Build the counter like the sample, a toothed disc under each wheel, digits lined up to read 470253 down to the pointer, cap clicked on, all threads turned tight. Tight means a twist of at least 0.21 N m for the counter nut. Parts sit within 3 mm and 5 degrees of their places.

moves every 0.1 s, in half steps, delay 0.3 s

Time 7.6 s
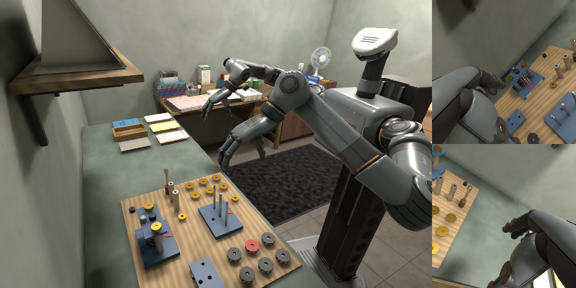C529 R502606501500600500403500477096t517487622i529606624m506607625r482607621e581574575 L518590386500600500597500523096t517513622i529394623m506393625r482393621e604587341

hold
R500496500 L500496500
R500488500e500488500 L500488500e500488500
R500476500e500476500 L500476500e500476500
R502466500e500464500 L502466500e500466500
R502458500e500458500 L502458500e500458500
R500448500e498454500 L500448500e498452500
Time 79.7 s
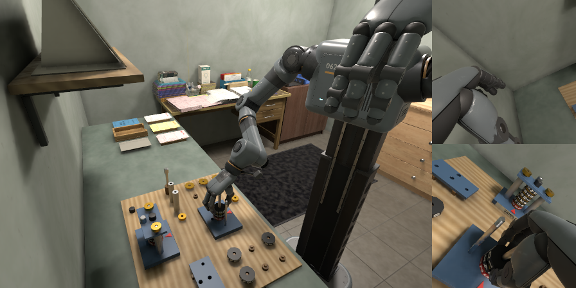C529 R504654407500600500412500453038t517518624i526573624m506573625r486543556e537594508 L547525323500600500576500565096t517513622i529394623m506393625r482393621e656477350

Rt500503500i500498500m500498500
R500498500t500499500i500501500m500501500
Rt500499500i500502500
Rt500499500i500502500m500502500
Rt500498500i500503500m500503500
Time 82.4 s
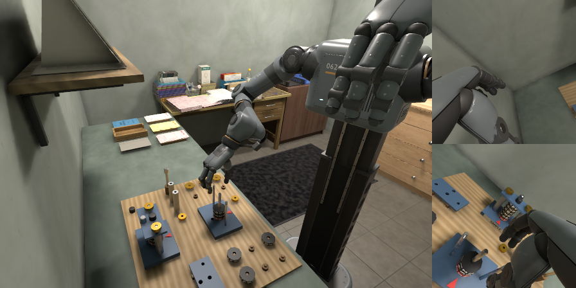C529 R501633416500600500419500442057t517510624i527583625m506584624r487540567e532584517 L547526323500600500576500565096t517513622i529394623m506393625r482393621e656477350

R470540600500456500500e491388537
R470540598500456500500e479388514
R471542596498458498500
R474548580498466498500
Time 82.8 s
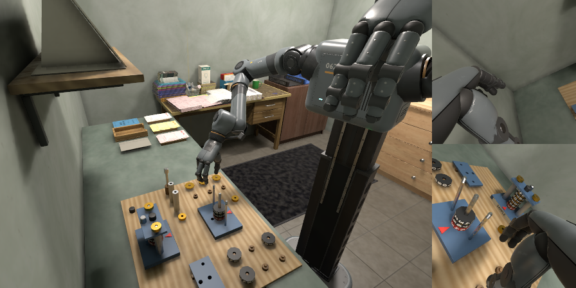C529 R494642439500600500442500418057t517510624i527583625m506584624r487540567e534562536 L547525324500600500576500565096t517513622i529394623m506393625r482393621e656477350

R479554559500476500500
R490552531500486500500
R497542510
R502526500
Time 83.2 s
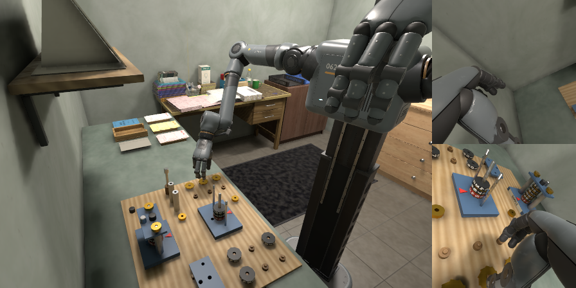C529 R488652458501600500468500405057t517510624i527583625m506584624r487540567e529542536 L547525323500600500576500565096t517513622i529394623m506393625r482393621e656477350

R502508498
hold
hold
R498514502500498502500t500502500i500497500m500498500
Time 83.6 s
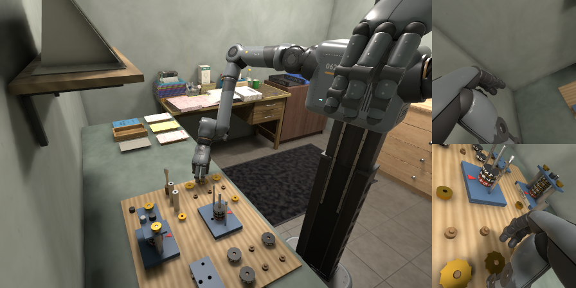C529 R487659461501600500472500404057t517510624i527583625m506584624r487540567e525544533 L547525323500600500576500565096t517513622i529394623m506393625r482393621e656477350

R494528502t500505500i499495500m500495500
R496530502500498500500
R498522500t500504500i500495500m500495500
R502514500t500504500i500495500m500495500
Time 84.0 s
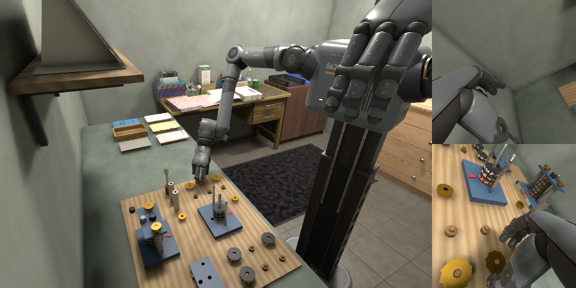C529 R487661461500600500472500404055t517511624i527582625m506583624r487540567e525545532 L547525323500600500576500565096t517513622i529394623m506393625r482393621e656477350

Rt500504500i500495500m500495500
Rt500504500i500495500m500496500
R500498500t500504500i500495500m500496500
Rt500504500i500495500m500496500
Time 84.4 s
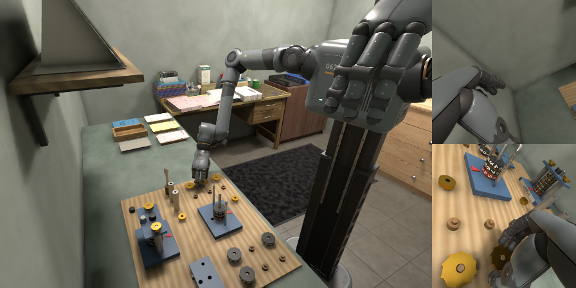C529 R486665461500600500473500404044t517516624i526576625m506577624r487540567e524549531 L547525323500600500576500565096t517513622i529394623m506393625r482393621e656477350

Rt500499500i500501500m500496500
Rt500503500i500499500m500499500
Rt500509498i500497499m500498499r500500498
Rt500513498i500494499m500497499r500500497
Rt500510498i500496499
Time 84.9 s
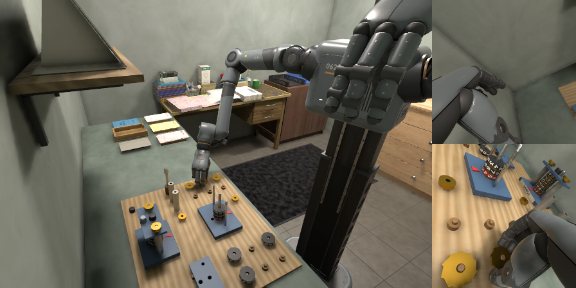C529 R486665461500600500473500404038t517518624i526572625m506572625r487540567e524549531 L547525323500600500576500565096t517513622i529394623m506393625r482393621e656477350

Ri500494499m500495499r500500497
R500496500t501509499m500494499r500500497
R500490500
R500478500t501510498r500500497
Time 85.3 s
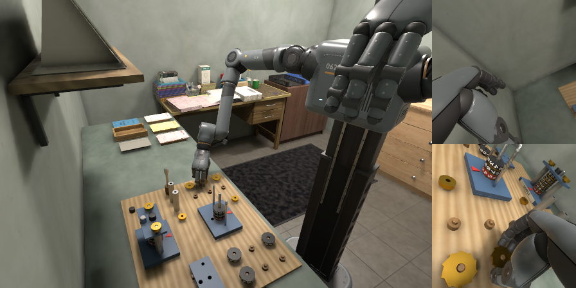C529 R486665461500600500473500404036t517520623i526572625m506573625r487540564e524549531 L547525323500600500576500565096t517513622i529394623m506393625r482393621e656477350

R500464500t501511498
R500442498m500495498r500500497
R502422498r500501497
R509414483t501512498i500494499m500494498
